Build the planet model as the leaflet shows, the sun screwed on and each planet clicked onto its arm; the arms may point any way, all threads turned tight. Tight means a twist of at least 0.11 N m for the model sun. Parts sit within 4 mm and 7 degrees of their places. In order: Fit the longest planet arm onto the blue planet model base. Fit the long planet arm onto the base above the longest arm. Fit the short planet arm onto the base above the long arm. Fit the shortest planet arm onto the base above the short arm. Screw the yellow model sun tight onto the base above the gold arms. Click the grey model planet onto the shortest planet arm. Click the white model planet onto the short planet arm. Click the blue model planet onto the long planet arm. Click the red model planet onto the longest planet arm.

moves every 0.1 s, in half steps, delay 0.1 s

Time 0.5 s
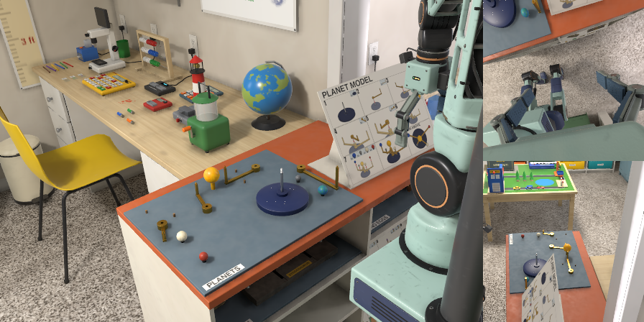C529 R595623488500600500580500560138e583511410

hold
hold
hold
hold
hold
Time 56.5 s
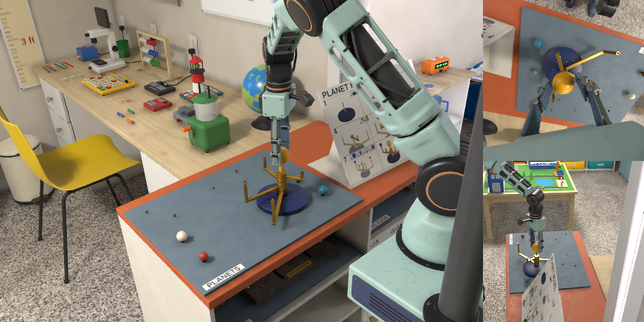C529 R516644516500600500469500405057e528533439

R499498498500396500500
R500498500500394500500
R501500502501396502500
R500500500501396502500
R500500500500394500500
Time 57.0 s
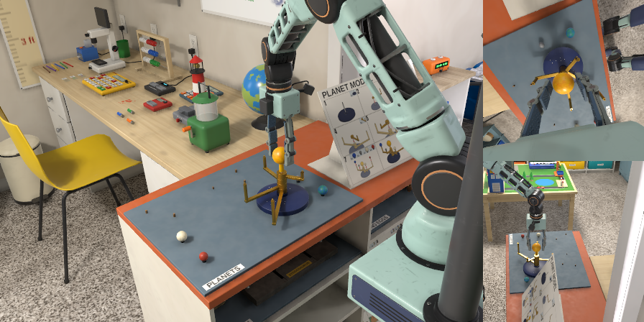C529 R516644516500600500562500422057e536529443

R500500500500394500500
R500500500500396500500
R500498500501394502500
R500500500501394502500
R500500500500396500500
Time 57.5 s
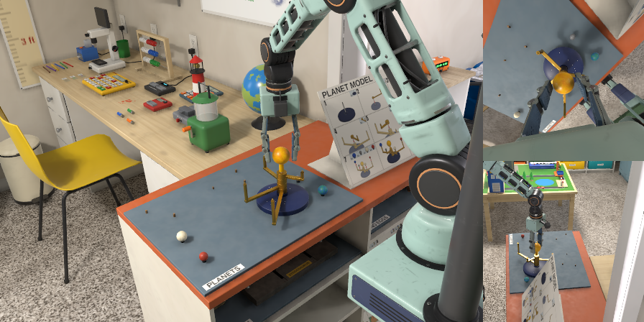C529 R516644516500600500599500511058e543527447

R500500500500398500500
R500500500500396500500
R502500499500396500500
R500498500500394500500e515500508
R500500500500394500500
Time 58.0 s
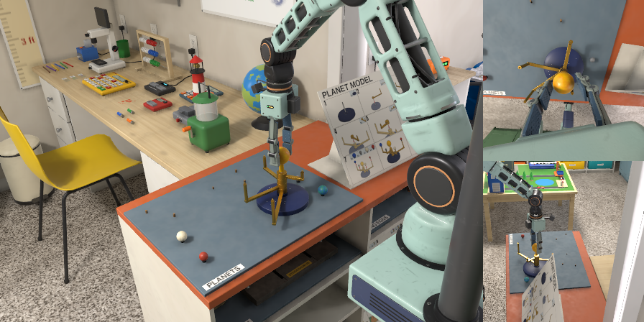C529 R516644516500600500546500589057e550526450

R500500500500394500500
R501500502500396500500
R501500502500396500500
R500500500500394500500
R500500500500394500500
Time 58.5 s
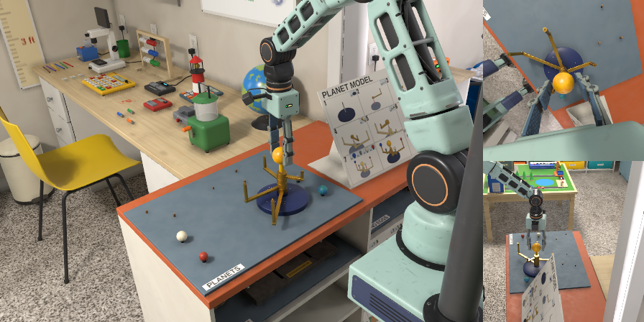C529 R516644516500600500449500586057e555527453

R500500500501394502500
R500500500501394502500
R500500500500398500500
R500500500500430500500
R500500500500472500500
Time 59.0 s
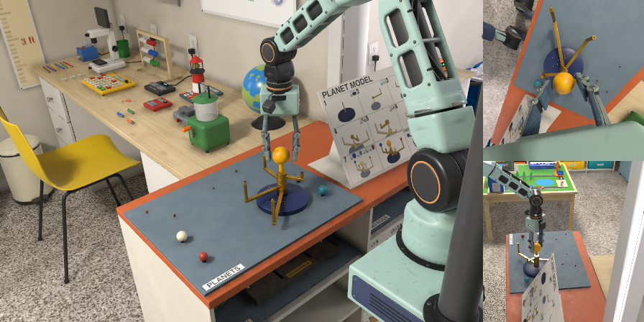C529 R516644516500600500400500504057e561527457

hold
R500500500500502500477
hold
hold
hold
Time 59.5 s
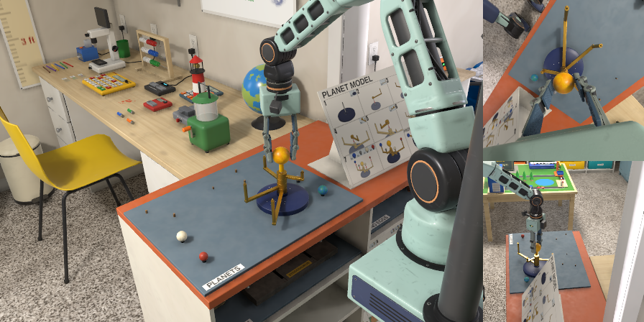C529 R516644516500600500400500492045e562527457

hold
hold
R500500500500544500500
R500500500500588500500
R500500500500604500500
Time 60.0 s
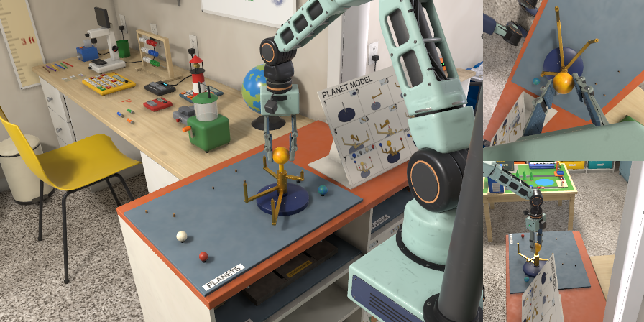C529 R516644516500600500401500515043e561527457

R500500500500606500500
R500500500500604500500
R500500500500606500500
R500500500500606500500
R500502500498606501500
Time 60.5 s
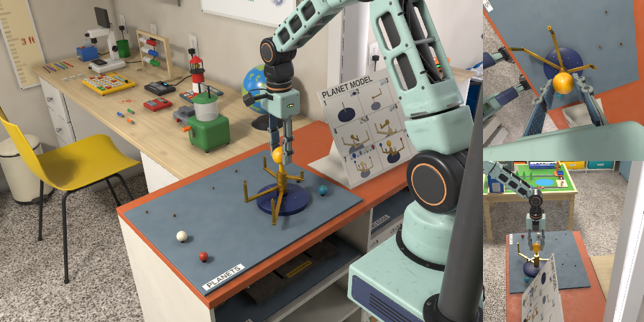C529 R516644516500600500459500591043e555526453

R500502500498606501500e473500487
R500502500499604498500
R500502500499604498500
R500502500498606501500
R500502500498606501500
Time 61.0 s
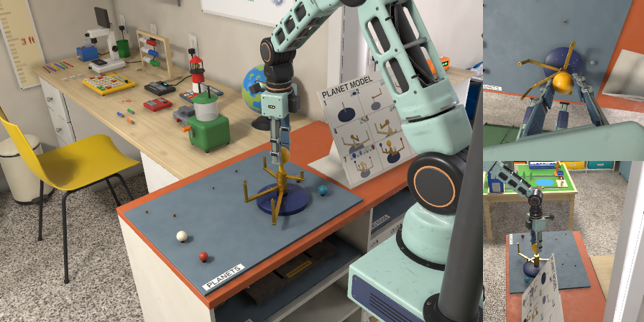C529 R516644516500600501555500584043e549526450

R500502500498606501500
R500502500498604501500
R500502500498604501500
R500502500498606501500
R499502498500606500500
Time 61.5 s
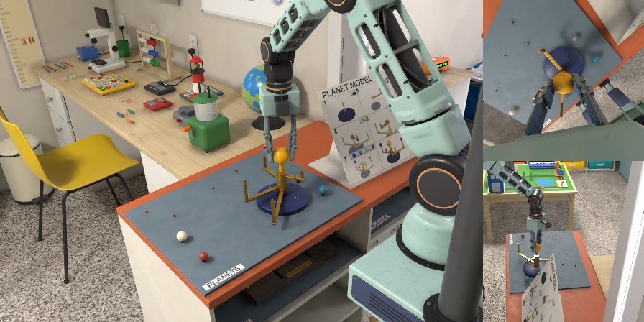C529 R516644516500600500600500499043e543527447

R499502498500606500500
R500502500500606500500
R500502500500604500500
R499502498500604500500e468512485
R499504498500604500500
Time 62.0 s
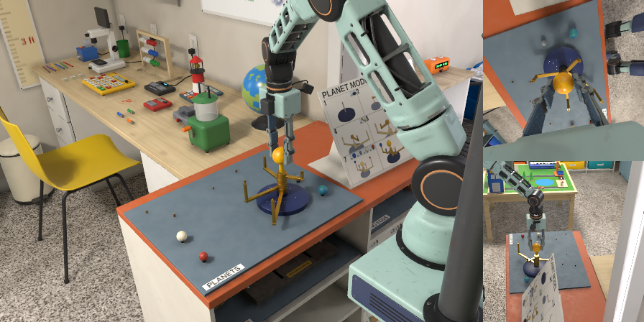C529 R516644516500600500552500415043e536529443

R499504498499604498500
R499504498499604498500
R499504498499596498500
R499504498497560499500
R499504498500520500500
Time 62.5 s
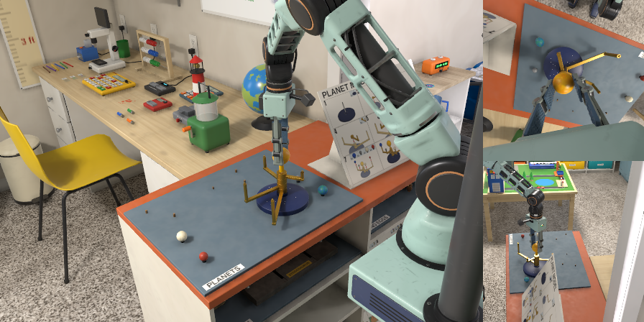C529 R516644516500600501463501407043e528533439

hold
hold
R500500500500500500500
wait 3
R500500500500500500514
hold
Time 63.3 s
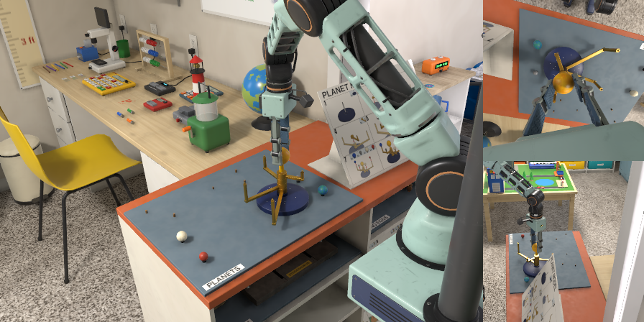C529 R516644516500600501458501409043e527533439

hold
hold
R500500500500496500500
R500502500500462500500
R500502500498420501500
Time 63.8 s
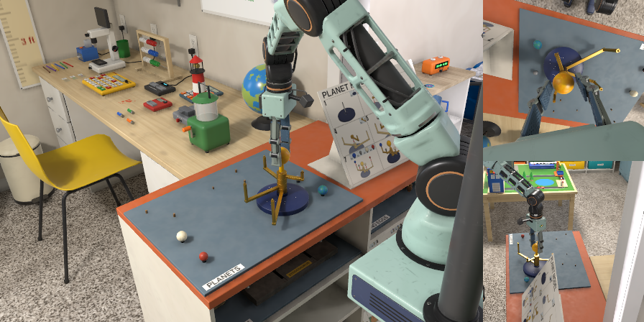C529 R516644516500600501459501409058e528533439

R502502499500400500500
R500500500500396500500
R499498498500394500500
R501498502501396502500
R500500500500396500500
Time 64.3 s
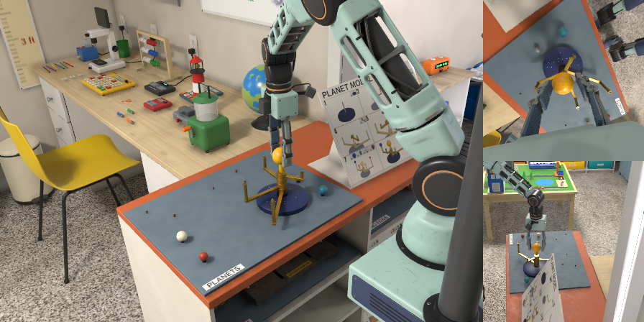C529 R516644516500600500546500411058e535530443

R500500500500396500500
R500500500500394500500
R500500500500394500500
R498500501501396502500
R500498500501396502500
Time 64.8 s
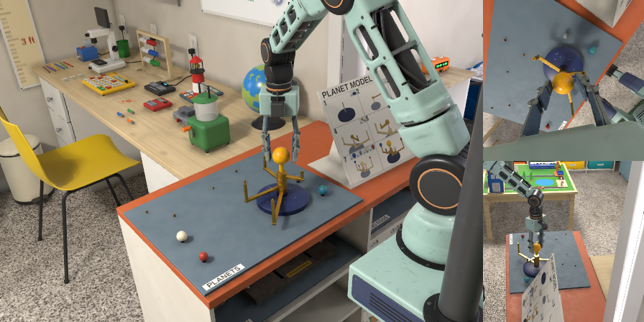C529 R516645516501600500600500491058e542528446

R502498499500396500500
R500500500500396500500
R500500500500396500500
R500500500500396500500
R500500500500394500500
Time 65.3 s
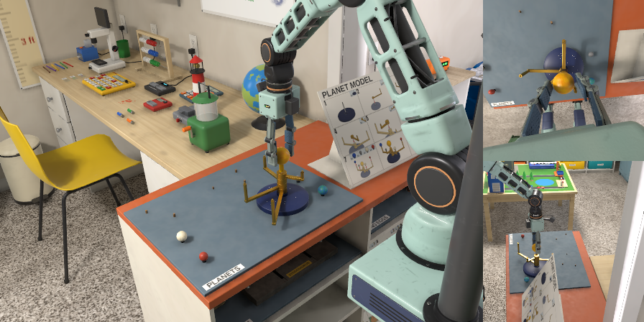C529 R516644516500600500562500578058e549526450

R500500500500394500500e514500511
R500500500500394500500
R500500500500394500500
R501500502500394500500
R500500500500396500500
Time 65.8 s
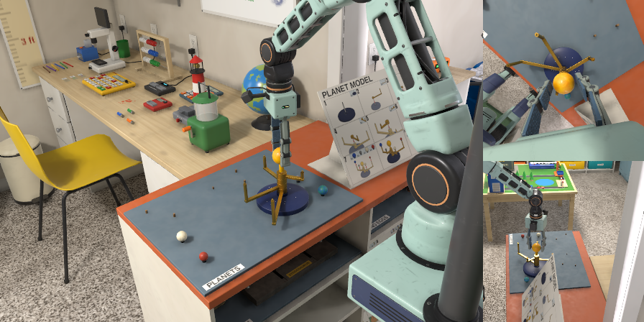C529 R516644516500600500467500594058e554526453

R500500500500394500500
R500500500500394500500
R500500500501396502500
R500500500501398502500
R500500500500432500500
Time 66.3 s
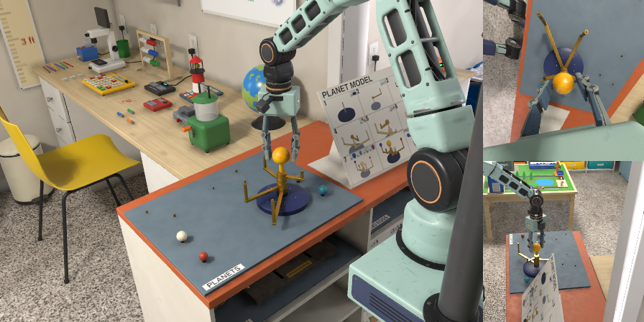C529 R516645516500600500402500522058e560527457

R500500500
R500500500500496500500
R500500500500500500477
R500500500
hold
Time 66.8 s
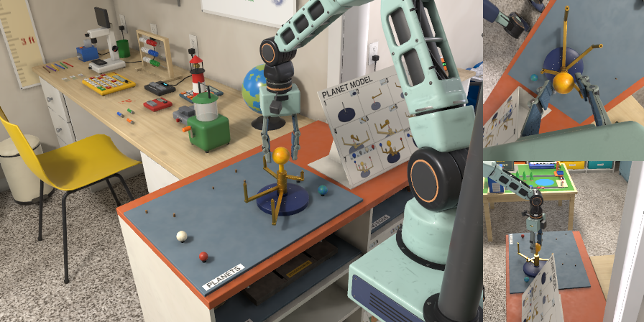C529 R516644516500600500400500491055e562527458

hold
hold
hold
R500500500500546500500
R500500500500590500500
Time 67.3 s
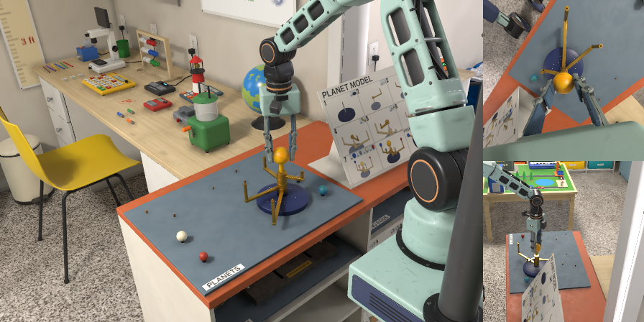C529 R516644516500600500400500496043e562527458

R500500500500602500500
R500500500500604500500
R500500500500604500500
R500500500500606500500
R500502500500606500500
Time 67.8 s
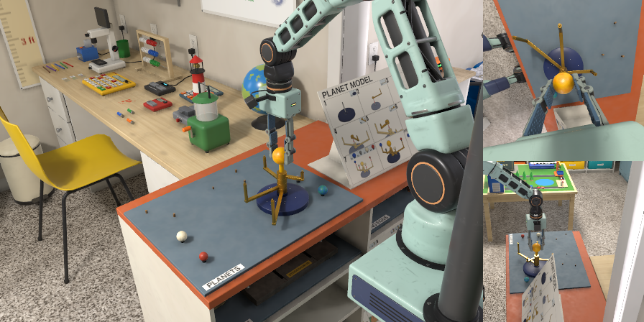C529 R516644516500600500442500581043e557526455

R500502500500606500500
R500502500500604500500e472502485
R500502500500604500500
R500502500500606500500
R500502500498606501500
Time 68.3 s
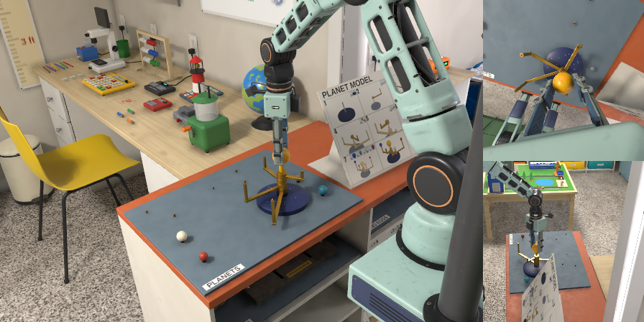C529 R516644516500600501537499593043e550526451

R500502500498604501500
R500502500498604501500
R500502500498606501500
R500502500498606501500
R499502498498604501500
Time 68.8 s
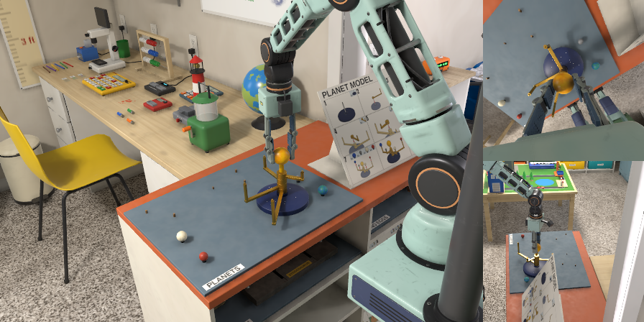C529 R516644516500600500598500518043e544527447

R499502498500604500500
R499502498500606500500
R500502500500604500500
R500502500500606500500e468510485
R499504498500606500500
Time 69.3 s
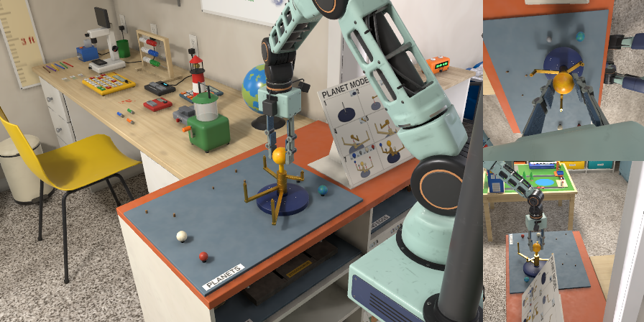C529 R516644516500600500568500427043e538529444

R499504498500604500500
R499504498499604498500
R499504498499606498500
R499504498500598500500
R499504498498560501500
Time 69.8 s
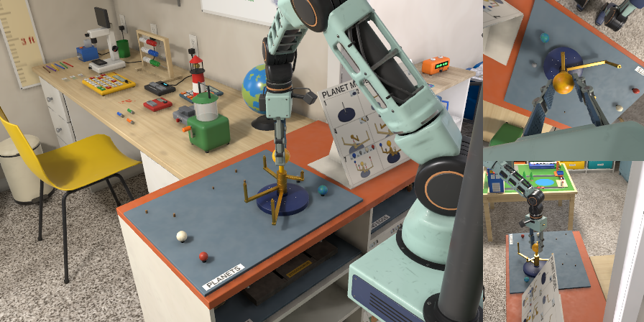C529 R516644516500600501476501403043e530532440

R499504498497522499500
hold
hold
R500500500500500500500
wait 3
R500500500500498500514
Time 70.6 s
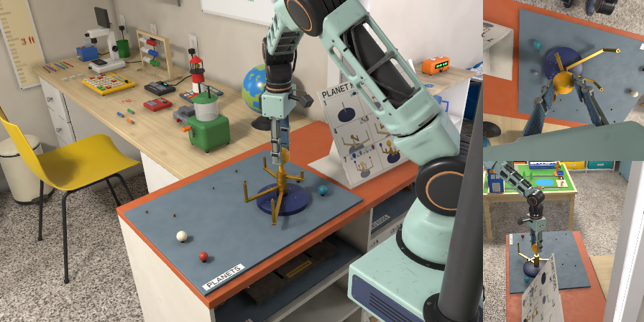C529 R516644516500600500458501409043e528533439

hold
R500500500500500500500
hold
R500500500500498500500
R500502500500464500500
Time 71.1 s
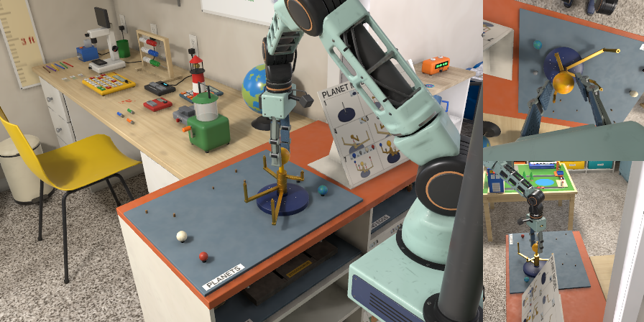C529 R516644516500600501459501409058e528533439

R500502500500420500500
R502502499500398500500
R500500500498396501500
R500500500498396501500
R500498500501394502500
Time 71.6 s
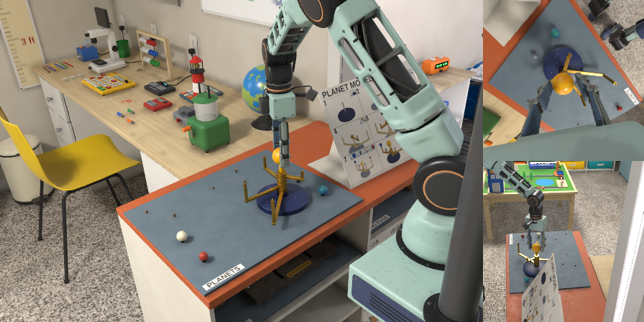C529 R516645516500600500526500404058e533530442

R500498500501394502500
R500500500500396500500
R500502500500394500500
R500500500500396500500
R500498500500396500500
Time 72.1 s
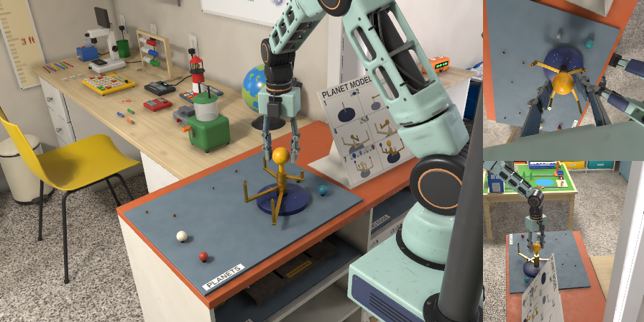C529 R516645516500600500596500471058e541528446

R500498500500396500500
R500500500500396500500
R500500500498396501500
R500500500498396501500
R500500500501396502500
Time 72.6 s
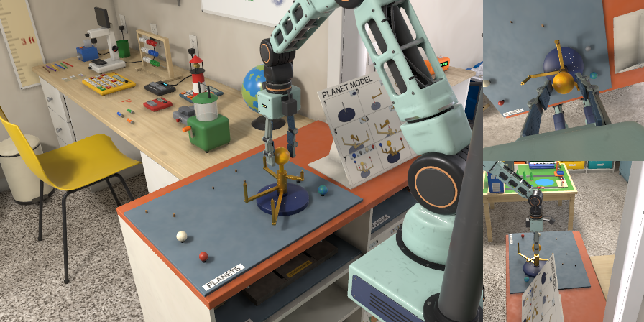C529 R516645516500600500576500565058e548527450

R500500500501396502500
R500498500500396500500
R501500502500396500500e513500509
R500500500500396500500
R500500500500396500500
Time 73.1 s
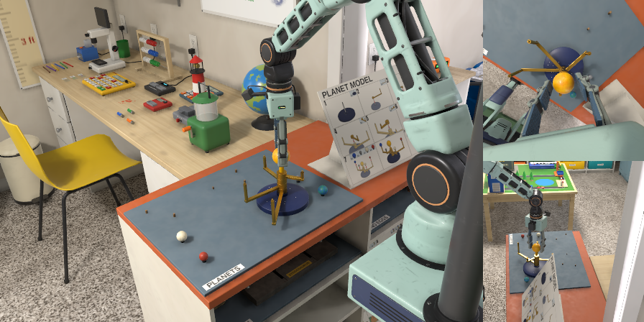C529 R516645516500600500486500599058e553526453

R500500500500396500500
R500500500501394502500
R500500500501394502500
R500500500500394500500
R500500500500400500500
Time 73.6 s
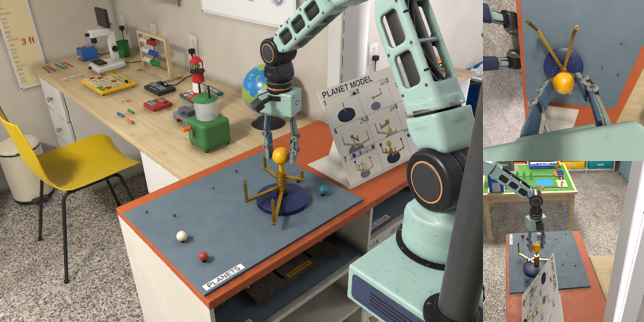C529 R516645516500600500409500541058e559527456

R500500500500430500500
R502500499500472500500
R500500500500496500500
R500500500500500500476
hold
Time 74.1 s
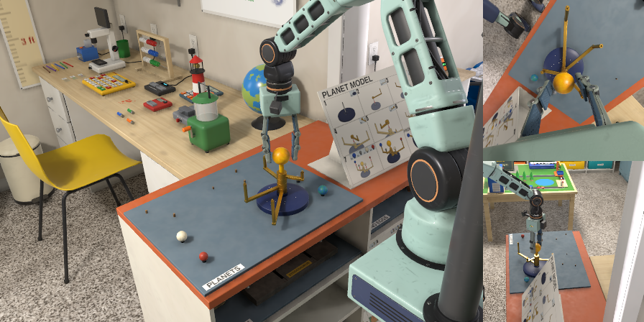C529 R516645516500600500400500491058e562527458

hold
hold
hold
hold
hold
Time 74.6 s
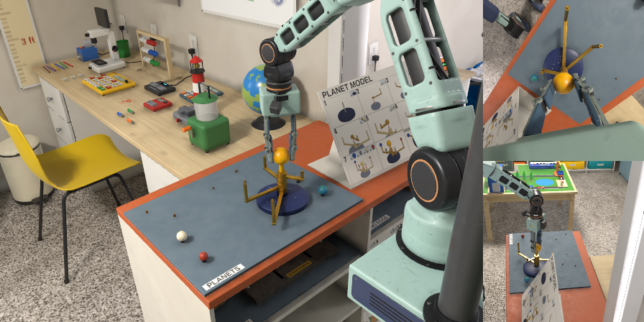C529 R516645516500600500400500491043e562527458

hold
R500500500500544500500
R500500500500588500500
R500502500500604500500
R500502500500604500500
R500502500500604500500
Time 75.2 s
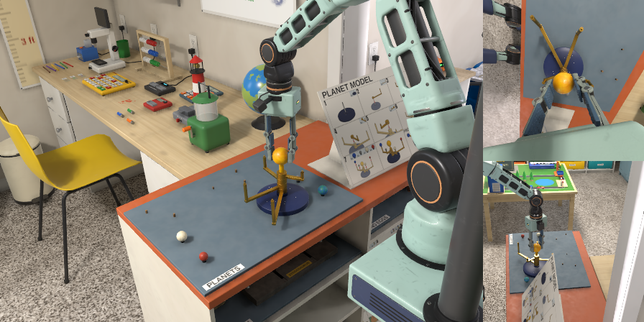C529 R516645516500600500414500551043e559527456

R500502500500606500500
R500502500500604500500
R500502500500604500500
R500502500500604500500
R500502500500602500500
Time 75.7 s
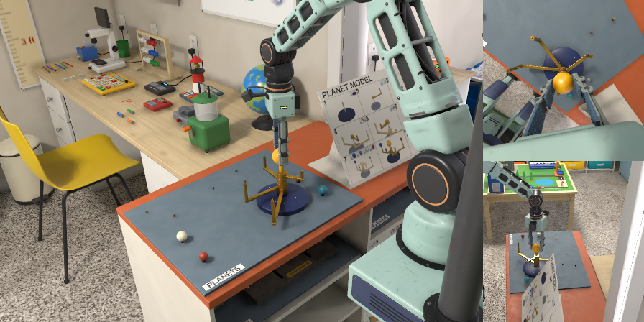C529 R516645516500600500495500600043e553526453

R500502500498602501500
R500502500498604501500
R500502500500604500500e472504485
R500502500498604501500
R500502500498602501500
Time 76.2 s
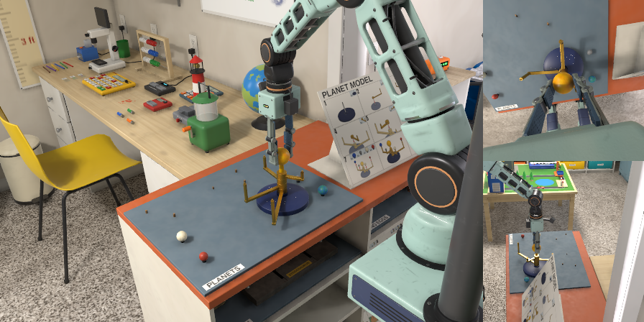C529 R516645516500600501581500559043e547527449

R500502500498604501500
R500502500498604501500
R499502498500602500500
R499504498500602500500
R500504500500604500500
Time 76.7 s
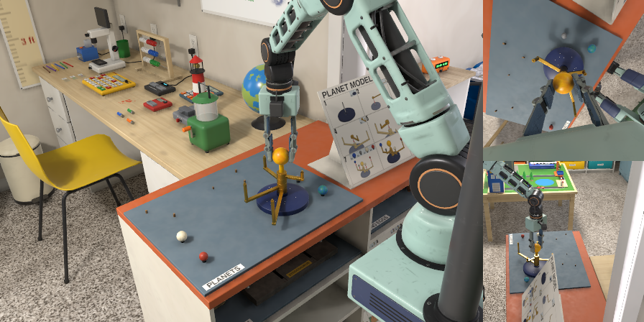C529 R516644516500600500594500466043e541528446

R500504500500604500500
R499504498500598500500
R499504498500580500500
R499504498500558500500
R499504498500546500500
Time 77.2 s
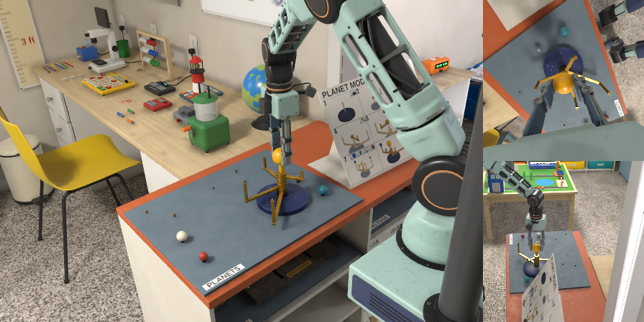C529 R516644516500600501535500406043e535530443

R499504498500546500500e481508494
R499504498498546501500
R499504498500544500500
R499504498500534500500
R500500500500500500500
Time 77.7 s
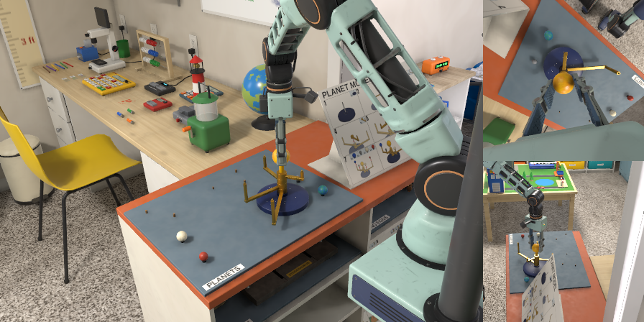C529 R516644516500600501494501400043e531531441

hold
hold
hold
hold
R500500500500498500518
hold
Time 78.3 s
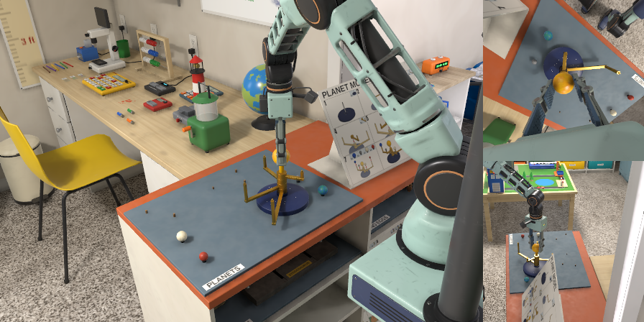C529 R516644516500600501496501400044e531531441

hold
hold
hold
hold
R500480500500498500500
R503460505500496500500
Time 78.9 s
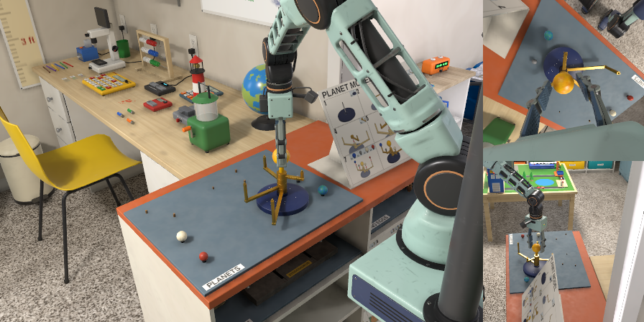C529 R516644516500600500497500400062e531531441

R516448528500486500500
R531456554500476500471
R541488573500472500500
R545526578500472500500
R538560568500472500500
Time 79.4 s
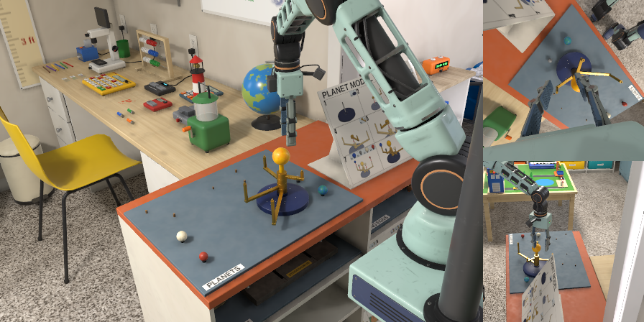C529 R524636529500600501515501401050e535531446

R530582552500472500500
R519596533500472500500
R510598520501474502500
R505586511503478501500
R503564505503484501500
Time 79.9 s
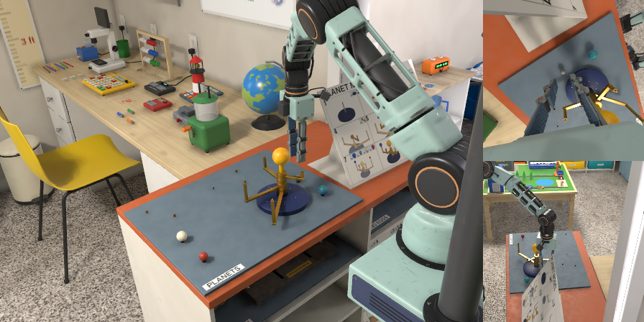C529 R530659539500600499540499408033e535543463

R500540500503490501500
R500522500
R499508498500498500500
hold
R500500500
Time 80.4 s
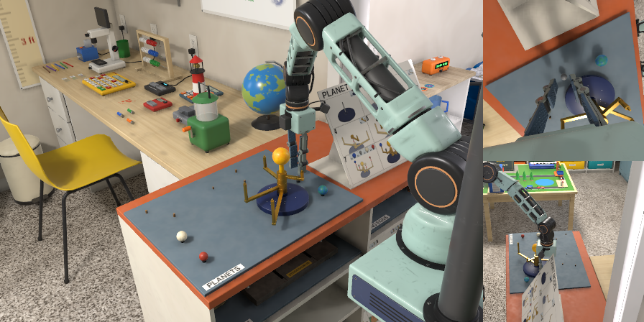C529 R530667540500600500547500412033e534548467

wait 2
R499510498
R501522497
R502530499
R502532499
R500526500
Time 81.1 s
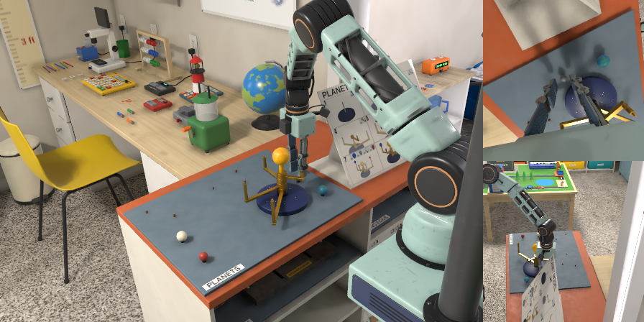C529 R530671539500600500547500411033e534549468

R499520498
R499512498
R500506500
hold
hold
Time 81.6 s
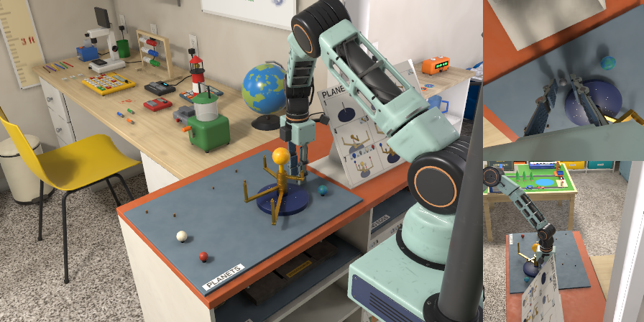C529 R530676539500600500547500412033e533552470

R500500500500500500475
hold
hold
hold
hold
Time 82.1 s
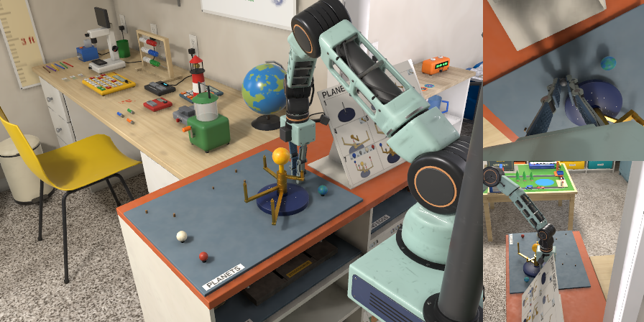C529 R530676539500600500547500412016e533552470

hold
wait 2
R500482500500502500500
R501462497500506500500
R502436481500518500500
R505416464500530500500
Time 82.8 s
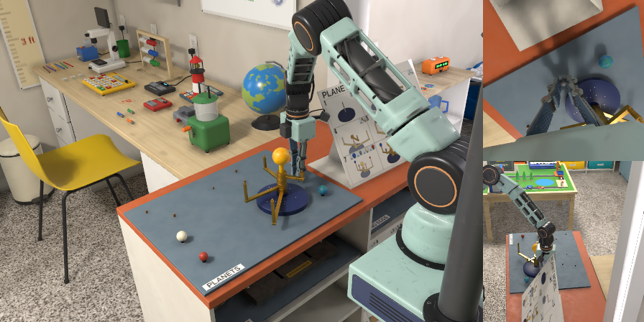C529 R530672539500600500545500411015e534550468

R508410445500536500500
R509420428497536499500
R509430420497536499500
R510440417497536499500e511448419
R510460426497530499500e511460432
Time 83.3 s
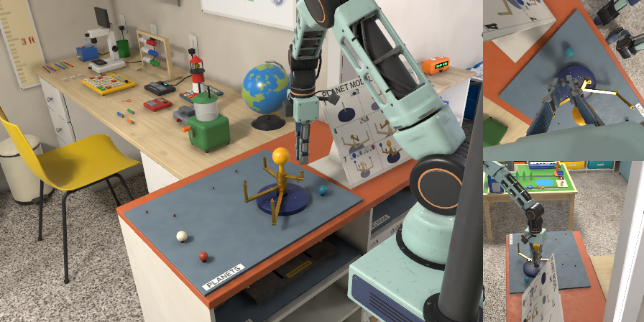C529 R532650523499600501514501401015e537532449

R508480440496522497500e512472452
R505498466498514496500
R502510486499506498500
hold
hold
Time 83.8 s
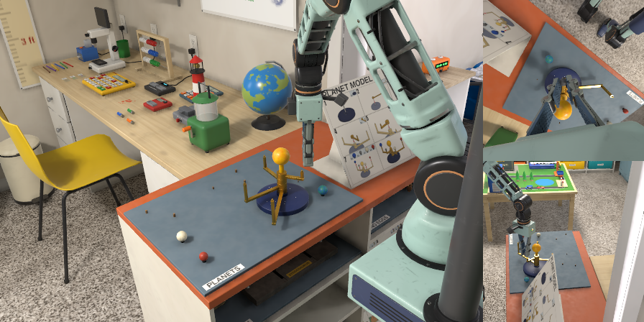C529 R534645510500600501496501400015e539525438

hold
hold
R489504501
R481508503
R481510503
